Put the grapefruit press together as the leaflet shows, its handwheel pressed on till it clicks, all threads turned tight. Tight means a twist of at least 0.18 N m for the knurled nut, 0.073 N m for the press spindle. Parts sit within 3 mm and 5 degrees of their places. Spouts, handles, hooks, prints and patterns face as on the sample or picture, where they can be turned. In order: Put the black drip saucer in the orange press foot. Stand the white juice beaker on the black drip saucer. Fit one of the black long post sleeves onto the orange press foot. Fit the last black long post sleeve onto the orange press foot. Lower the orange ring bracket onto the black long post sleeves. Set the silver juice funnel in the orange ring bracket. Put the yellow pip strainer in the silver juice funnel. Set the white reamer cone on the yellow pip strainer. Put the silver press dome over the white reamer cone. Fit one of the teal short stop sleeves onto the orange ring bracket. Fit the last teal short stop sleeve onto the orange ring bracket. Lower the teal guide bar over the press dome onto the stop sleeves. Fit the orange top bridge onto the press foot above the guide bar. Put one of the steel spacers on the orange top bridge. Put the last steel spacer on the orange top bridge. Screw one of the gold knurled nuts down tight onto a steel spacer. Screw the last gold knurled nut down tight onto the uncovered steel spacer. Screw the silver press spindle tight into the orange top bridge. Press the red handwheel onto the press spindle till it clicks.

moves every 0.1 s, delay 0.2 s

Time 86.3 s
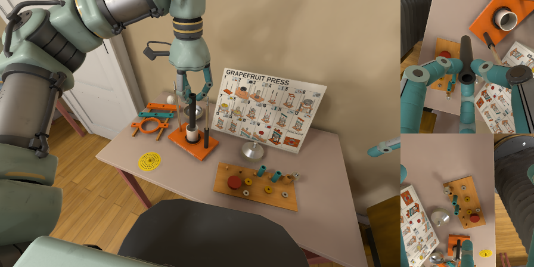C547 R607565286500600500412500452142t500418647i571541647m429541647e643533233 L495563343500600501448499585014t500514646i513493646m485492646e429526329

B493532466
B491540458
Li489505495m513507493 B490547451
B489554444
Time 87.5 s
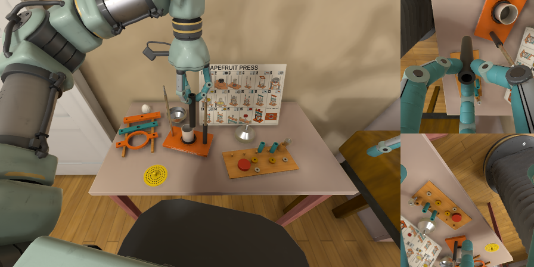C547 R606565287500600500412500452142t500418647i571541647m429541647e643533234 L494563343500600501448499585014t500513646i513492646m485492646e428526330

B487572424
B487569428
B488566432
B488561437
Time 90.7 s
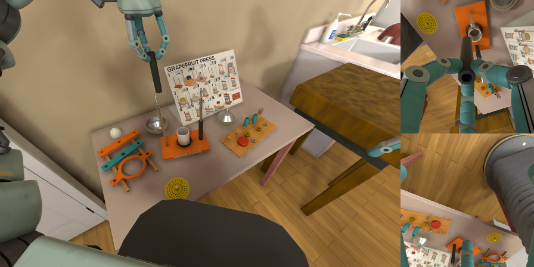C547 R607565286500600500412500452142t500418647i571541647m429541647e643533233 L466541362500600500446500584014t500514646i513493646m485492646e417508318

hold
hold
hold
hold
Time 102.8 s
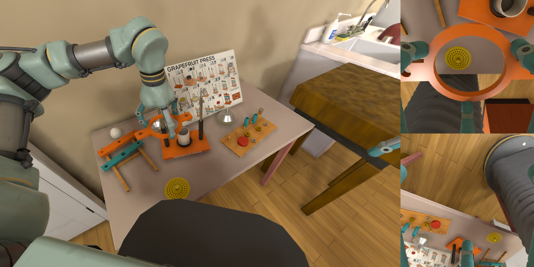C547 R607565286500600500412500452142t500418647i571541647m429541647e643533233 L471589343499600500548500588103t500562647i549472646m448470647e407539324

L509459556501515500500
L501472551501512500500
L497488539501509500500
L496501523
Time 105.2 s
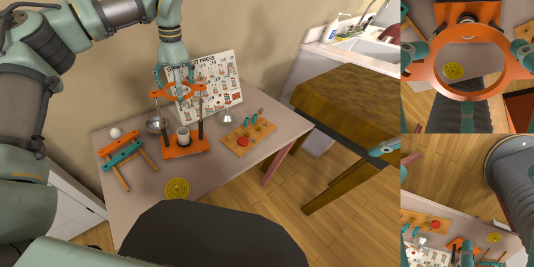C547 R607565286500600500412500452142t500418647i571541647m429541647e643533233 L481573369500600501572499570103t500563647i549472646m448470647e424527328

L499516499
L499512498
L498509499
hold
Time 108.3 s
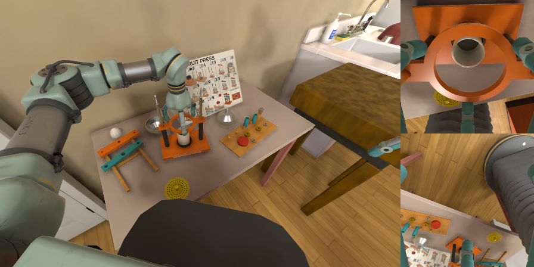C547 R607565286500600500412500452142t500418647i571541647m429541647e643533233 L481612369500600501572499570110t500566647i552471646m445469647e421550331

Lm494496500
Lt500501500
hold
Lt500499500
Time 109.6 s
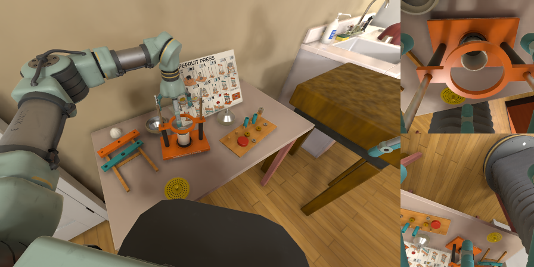C547 R607565286500600500412500452142t500418647i571541647m429541647e643533233 L474603378500600501572499570133t500574647i564463647m435463647e421545331

L451522531
L459543514500501500500
L466557501500502501500
L472557497
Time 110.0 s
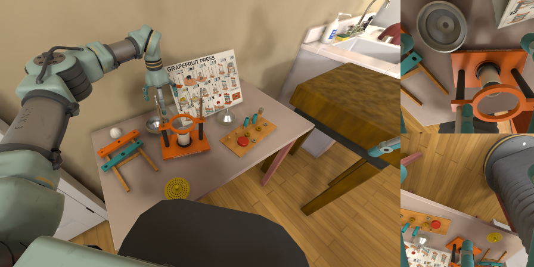C547 R607565286500600500412500452142t500418647i571541647m429541647e643533233 L458604394501600501572499570133t500574647i564463646m435463647e423545331

L479546496
L486533496
L493517497
hold
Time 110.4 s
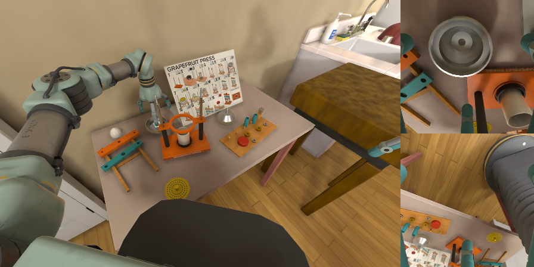C547 R607565286500600500412500452142t500418647i571541647m429541647e644533233 L448623395500600500573500568133t500574647i564463647m435463647e419555330

hold
hold
L499499499
hold
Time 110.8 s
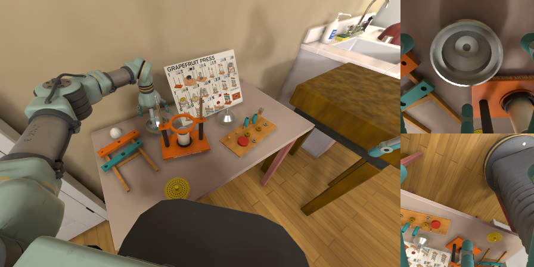C547 R607565286500600500412500452142t500418647i571541647m429541647e643533233 L446628394500600501573500568133t500574647i564463646m435463647e417558330

L499503498t500495500i496503500m504502500
L499509498
L499516497499500500500i496503500m504502500
L499520498t500498500i496502500m504502500
L500519498i495502500m504502500
L500515499t500498500i495502500m504502500
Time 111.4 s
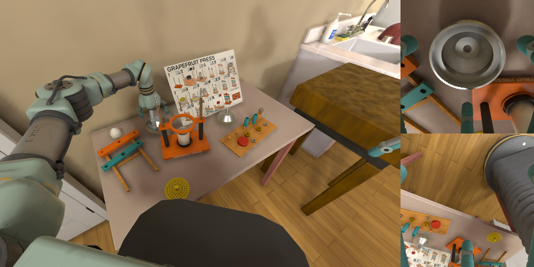C547 R607565286500600500412500452142t500418647i571541647m429541647e643533233 L446630394500600500573500568123t500570647i560466647m439465647e418560330

L500509499t500497500i495503500m504502500
Lt500497500i496503500m504502500
Lt500497500i495503500m504503500
Lt500497500i495503500m504503500
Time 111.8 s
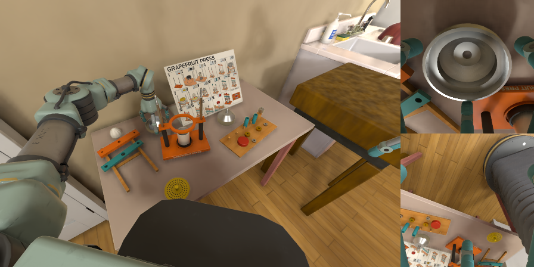C547 R607565286500600500412500452142t500418647i571541647m429541647e643533233 L446636394500600500573500568114t500567647i555468646m444467647e419563330

Lt500496500i499500500m504503500
Lt500496500m500499500
Lt500496500m500499500
Lt500496500
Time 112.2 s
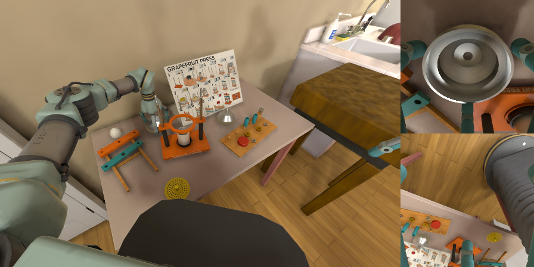C547 R607565286500600500412500452142t500418647i571541647m429541647e643533233 L446637394500600500573500568106t500563647i551470646m447470647e420563330

Lt500498500i496503500m504502500
L499499498t500492500i487508500m513508500
Lt500485500i478513499m522513499
Lt500482499i476514498m524514498
Li477513498
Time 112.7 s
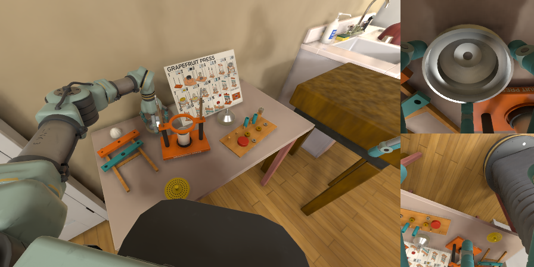C547 R607565286500600500412500452142t500418647i571541647m429541647e643533233 L446637394500600500573500568102t500560647i550471646m448470646e419563330

Li477512498m523512498
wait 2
L500486499
L501471499
L507449498
L513434496e501467502
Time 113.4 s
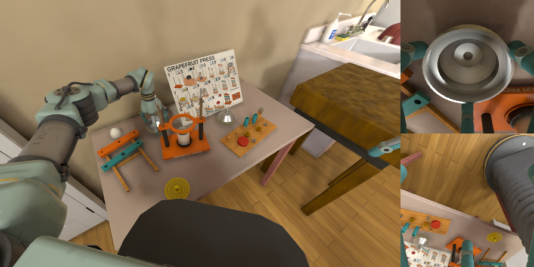C547 R607565286500600500412500452142t500418647i571541647m429541647e643533233 L446637394500600500573500568101t500559647i550472647m449471647e419563330

L520425494
L525424492
L536431486
L547443479
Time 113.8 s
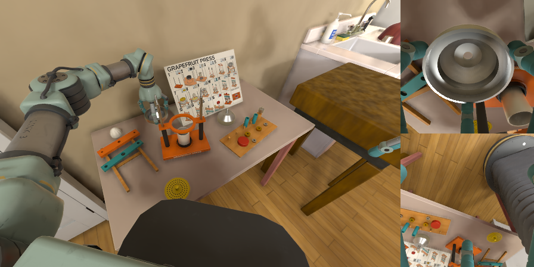C547 R607564286500600500412500452142t500418647i571541647m429541647e644533233 L449618393500600500573500568101t500559647i550472647m449471647e418553330

L559461470
L564476464
L559484457
L547487454
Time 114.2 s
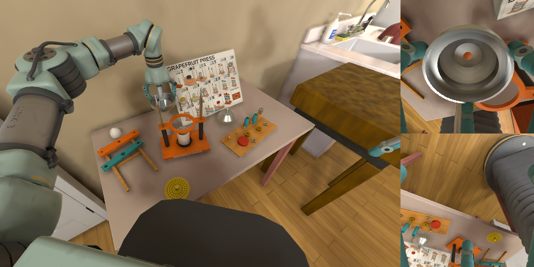C547 R607564286500600500412500452142t500418647i571541647m429541647e643533233 L464597388500600500573500568101t500559647i550472647m449471647e422541330

L528493458
L511500468
L500504482
L497503492
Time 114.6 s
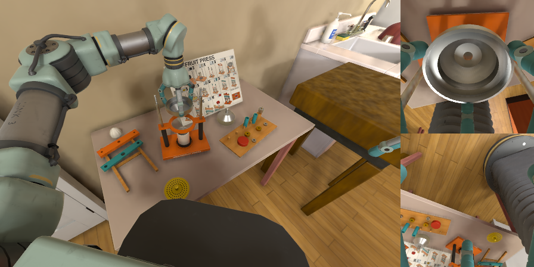C547 R607564286500600500412500452142t500418647i571541647m429541647e643533233 L481593374499600500573500568101t500559647i550472647m449471646e425538331

hold
hold
hold
hold
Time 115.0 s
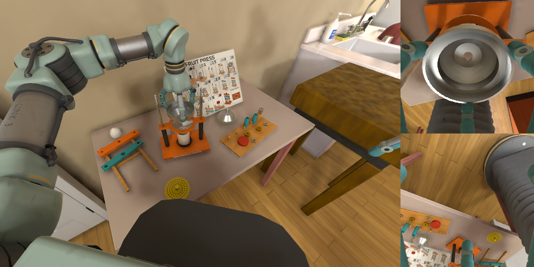C547 R607564286500600500412500452142t500418647i571541647m429541647e643533233 L482595369500600500573500568101t500559647i550472647m449471647e423539331

L500506498
L500513498
L500517498
L499516499
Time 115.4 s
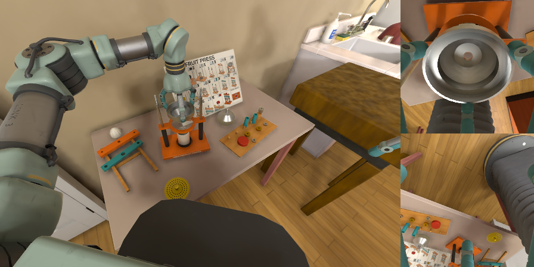C547 R607564286500600500412500452142t500418647i571541647m429541647e643533233 L482596369500600500573500568101t500559647i550472647m449471647e423539331

L499517499
L499520499
L499520499
L499518499
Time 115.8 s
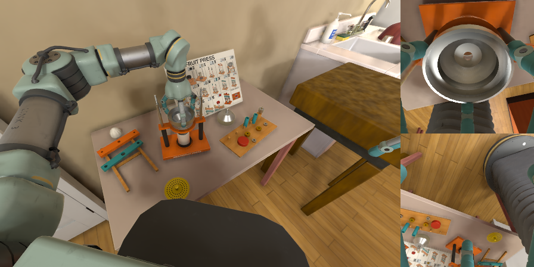C547 R607564286500600500412500452142t500418647i571541647m429541647e643533233 L482602369500600500573501568101t500559647i550472647m449471647e422543331

L499511499
hold
L499500499
hold
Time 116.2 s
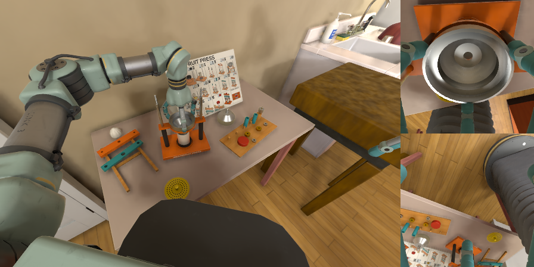C547 R607564286500600500412500452142t500418647i571541647m429541647e643533233 L482608369500600500573500568101t500559647i550472647m449471646e422547331

hold
Lt500491500i488507500m512506500
Lt500499500i500500501m500500501
Lt500502500i501499500m499499500
Lt500503500i502499500m498499500
Lt500504500i503498500m497499500
Lt500507500i507496500m494496500
Lt500507500i507496500
hold
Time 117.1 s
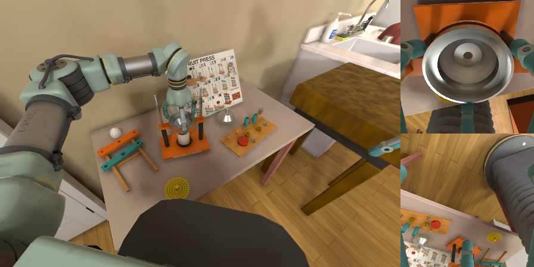C547 R607564286500600500412500452142t500418647i571541647m429541647e643533233 L482608369500600500573500568109t500563647i553469647m445469647e422548331

hold
hold
hold
hold
hold
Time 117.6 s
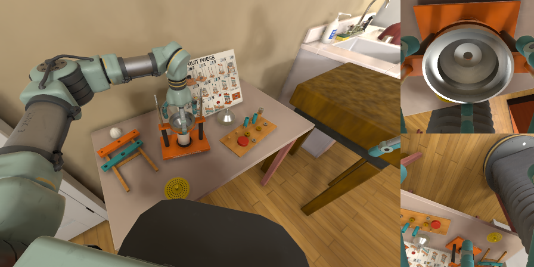C547 R607564286500600500412500452142t500418647i571541647m429541647e643533233 L482608369500600500573500568121t500569647i559466647m441466647e422548331

hold
L499496499
L499489499
L499480499e502492500
L499472499e503488500
L499469499
L499469499
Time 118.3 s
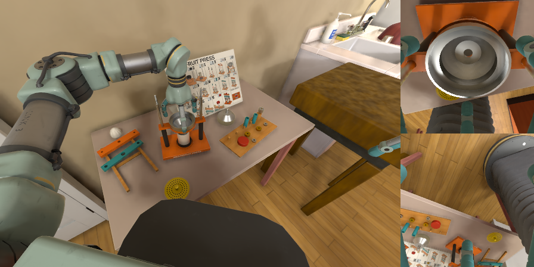C547 R607564286500600500412500452142t500418647i571541647m429541647e643533233 L482606369500600500573500568121t500569647i559466647m441466647e422546331

L499476498
L499485499
hold
hold
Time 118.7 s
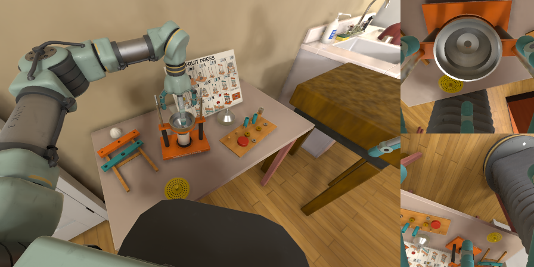C547 R607565286500600500412500452142t500418647i571541647m429541647e643533233 L482595369500600500573500568121t500569647i559466647m441466647e423541331

hold
L500486500t500494500i497501500m503502500
L501471501t500486500i490505500m510506500
L503450501i490505500m510506500
L504442496i491506500m510506500
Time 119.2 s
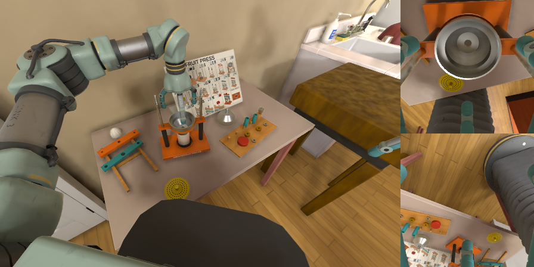C547 R607565286500600500412500452142t500418647i571541647m429541647e643533233 L482594369500600500573500568119t500568647i559466647m441466647e423540331

L504461478501500500500t500497500i491506500m510506500
L502494459t500497500i490506500m510506500
L499530448t500495500i490506500m510506500
L497550447t500492500i490506500m510506500
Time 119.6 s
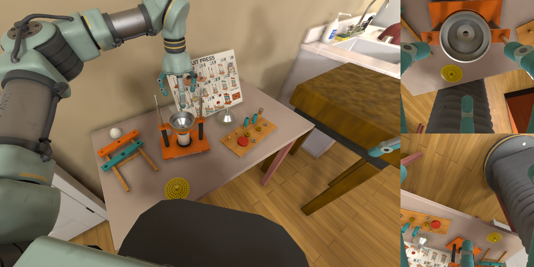C547 R607565286500600500412500452142t500418647i571541647m429541647e643533233 L484578368500600500573500568092t500555647i547473647m454473647e425529329

L497560449t500492500i489506500m510506500
L497562449t500489500i489506500m511506500
Re500500502 L497563449t500488500i489506500m511506500e486550499
L497562449t500488500i495503500m505503500
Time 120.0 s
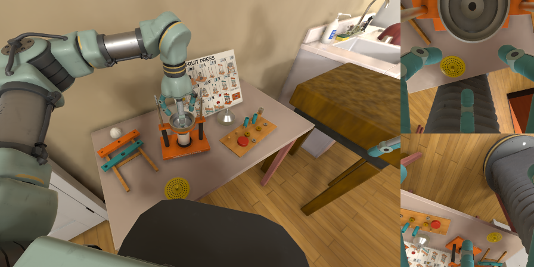C547 R607565286500600500412500452142t500418647i571541647m429541647e643533233 L484591351499600501573500568068t500547647i535480647m466480647e417538329

L497562449t500488500i495503500m504502500
L497562449t500497499i495503498m505503498
L496561450t500494498i488507496m512507496
L495556453t500498499i498501499m502501499
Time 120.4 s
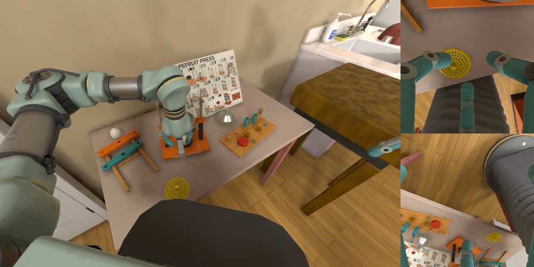C547 R607565286500600500412500452142t500418647i571541647m429541647e643533233 L483613335499600501573500568045t500533647i525485647m475485647e413555328

L490541461t500492499i493504498m506504498
L486525470t500500501i506497502m494497502
L487511482t500499500i501500500m500500501
Lt500502501i506497502m495497502
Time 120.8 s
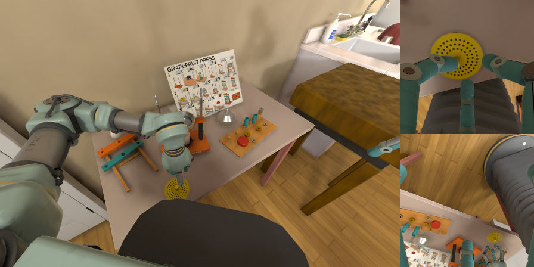C547 R607565286500600500412500452142t500418647i571541647m429541647e643533233 L481632319499600501573500568030t500527645i518489645m482489645e412569326

hold
Li503498501m497498501
hold
hold
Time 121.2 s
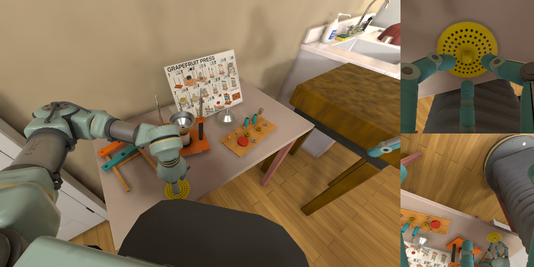C547 R607565287500600500412500452142t500418647i571541647m429541647e644533233 L479635315500600501573500568036t500527646i522488646m478488646e410571325

L499505499t500496500i496502500m504502500
L499512499
L499519499t500496500i496502500m505503500
L499519500500500499500t500496500i496502500m505503500
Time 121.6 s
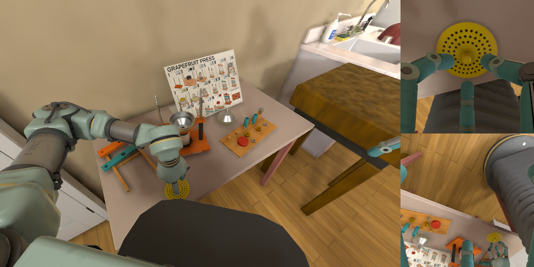C547 R607565287500600500412500452142t500418647i571541647m429541647e643533233 L478636315500600501573500568034t500526646i522488647m479488647e409572325

L499516500t500496500i496502500m505503500
L499512499t500496500i496502500m505503500
L499507499t500496500i496503500m505503500
Lt500496500i496503500m505503500
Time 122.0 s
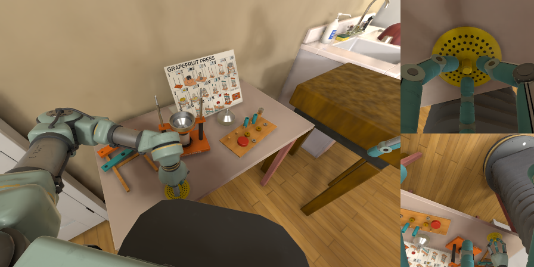C547 R607565287500600500412500452142t500418647i571541647m429541647e643533233 L478642315500600500573500568024t500521646i518490647m484491647e409576323

Lt500496500i496503500m505503500
L499500499t500496500i495502500m505503500
Lt500496501i495502500m505503500
Lt500499500i498501499m502501499
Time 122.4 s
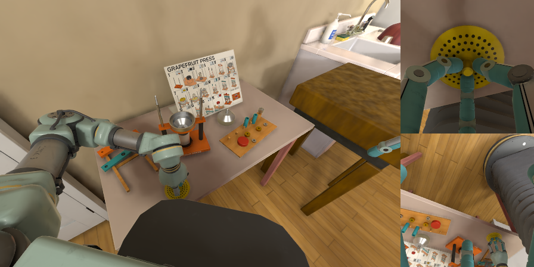C547 R607565287500600500412500452142t500418647i571541647m429541647e643533233 L478644315500600500573500568013t500516646i513493647m489494647e409577323

Lt500495497i493505495m508505495
Lt500490494i487508491m514508490
L499492500t500487493i484509490m516509489
L499480500
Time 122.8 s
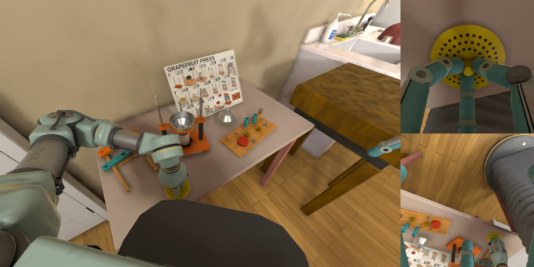C547 R607565287500600500412500452142t500418647i571541647m429541647e643533233 L478644315500600500573500568008t500515647i511494646m492495647e409577323

L496464504
L490449511i485509491
L490439521
L495435530
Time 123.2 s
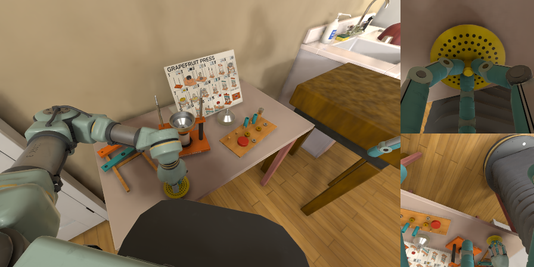C547 R607565286500600500412500452142t500418647i571541647m429541647e643533233 L478639315500600500573499568007t500514646i510494646m493495646e409574324

L504436538
L511437542
L515439545
L516441547
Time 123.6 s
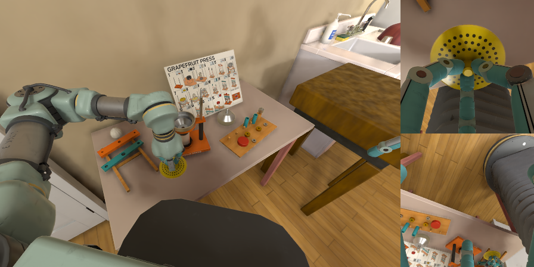C547 R607565287500600500412500452142t500418647i571541647m429541647e644533233 L477616326500600501573499568007t500514646i510494646m493495646e406559325

L514448553i486510491m514509491
L509458560
L504472566
L498484569
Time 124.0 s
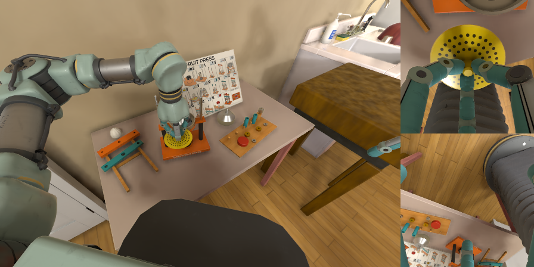C547 R607565286500600500412500452142t500418647i571541647m429541647e643533233 L482598343500600500573500568007t500514646i510494646m493496646e412545328

L496498559
L496509543
L497513524
L497510510
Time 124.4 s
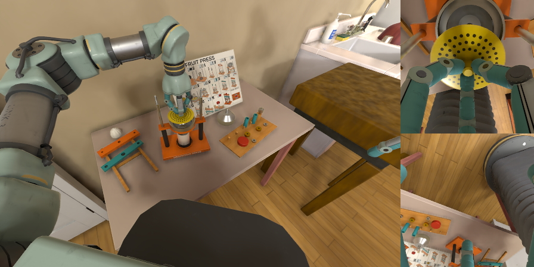C547 R607565286500600500412500452142t500418647i571541647m429541647e643533233 L482593364500600499573500568007t500514646i511494646m493496646e420539330

hold
hold
hold
hold
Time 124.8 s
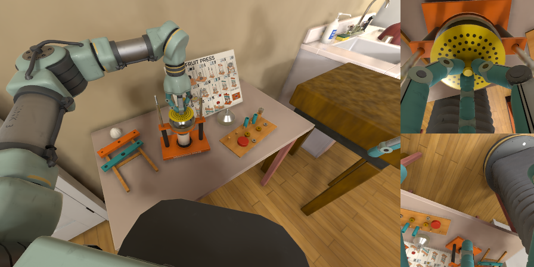C547 R607565286500600500412500452142t500418647i571541647m429541647e643533233 L482596369500600500573500568007t500514646i511494646m493496646e422541331

L499506499501500500500
L500513498
L499518497502500499500
L499518497
L499515498
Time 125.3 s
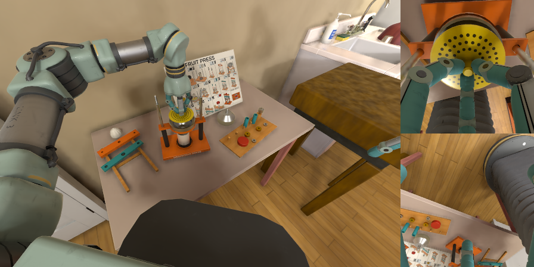C547 R607565286500600500412500452142t500418647i571541647m429541647e643533233 L482598369500600501573499568007t500514646i511494646m493496646e422542331

L499513499t500487493i487511491m513510491
L499511499
L499510499
L499506499
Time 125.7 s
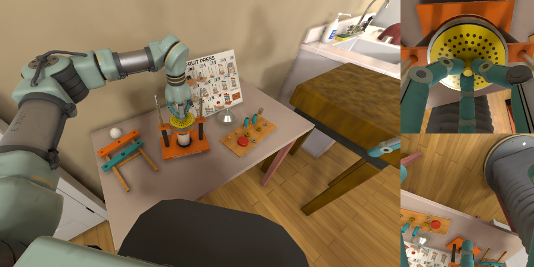C547 R607565286500600500412500452142t500418647i571541647m429541647e643533233 L482604368501600502573498568007t500514646i511494646m493496646e421546331

L499503499
hold
hold
Lt500493497i493505496m507505496
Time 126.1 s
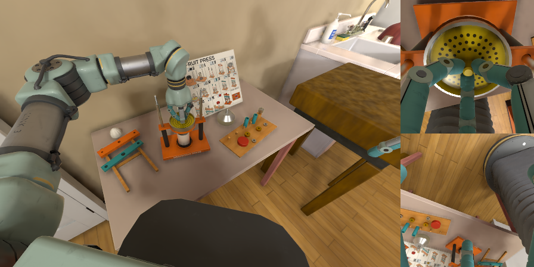C547 R607565286500600500412500452142t500418647i571541647m429541647e643533233 L482607368501600502573498568007t500514646i511495646m492496646e421547331

Lt500499500i499500500m501500500
Lt500501500i501499500m499499500
Lt500503500i502499500m498499500
Lt500504499i503499499m497499499
Lt500507500i506497500m490495500
Lt500505500i506496500m491495500
Lt500502501
hold
